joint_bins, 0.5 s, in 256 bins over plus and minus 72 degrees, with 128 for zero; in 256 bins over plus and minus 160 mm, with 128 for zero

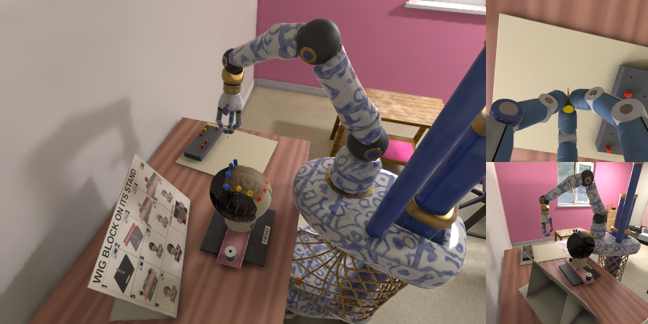R joints -33 32 -41 100 35 63 -16, 515 62 197, -4 18 -98, 99 -11 -6, 5, tips 0 -9 146, 10 6 146, -10 6 146. Torso joints 518. Base. Camera 51 697 823, 37 -59 -71, -84 -55 2

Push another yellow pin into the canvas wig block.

110 97 130 148 119 130 139 27 128 128 128 128 128 128 128 128 128 128 128 128 128
